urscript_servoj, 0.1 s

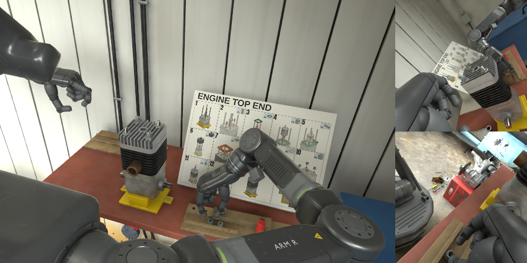R joints 84 53 -79 91 119 -85 -69, 439 -223 46, -17 -5 -98, -29 96 0, 8, tips 15 30 124, 16 63 126, 6 44 74, -10 40 66, -22 39 60. L joints 110 66 -84 108 131 -53 -36, 468 163 262, 11 -36 -93, -29 88 -38, 17, tips 17 -24 106, 17 -69 108, 6 -43 74, -10 -41 66, -22 -39 60. Torso joints 186. Base. Camera -108 -326 633, 82 23 -52, 30 -95 5
servoj([1.4684, 0.9335, -1.3825, 1.5864, 2.0809, -1.4782, -1.2049]) # right
rq_move(234) # right
set_thumb([0.015, 0.030, 0.124]) # right
set_index([0.016, 0.063, 0.126]) # right
set_middle([0.006, 0.044, 0.074]) # right
set_ring([-0.010, 0.040, 0.066]) # right
set_little([-0.022, 0.039, 0.060]) # right
servoj([1.9197, 1.1581, -1.4591, 1.8894, 2.2797, -0.9197, -0.6201]) # left
rq_move(210) # left
set_thumb([0.017, -0.024, 0.106]) # left
set_index([0.017, -0.069, 0.108]) # left
set_middle([0.006, -0.043, 0.074]) # left
set_ring([-0.010, -0.041, 0.066]) # left
set_little([-0.022, -0.039, 0.060]) # left
set_torso([0.186])
set_base([0.000, 0.000, 0.0000])

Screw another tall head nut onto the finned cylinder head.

servoj([1.4630, 0.9341, -1.3829, 1.5870, 2.0782, -1.4723, -1.2037]) # right
set_thumb([0.015, 0.031, 0.124]) # right
set_little([-0.021, 0.039, 0.059]) # right
rq_move(208) # left
set_little([-0.021, -0.039, 0.060]) # left
set_base([0.000, 0.000, 0.0002])
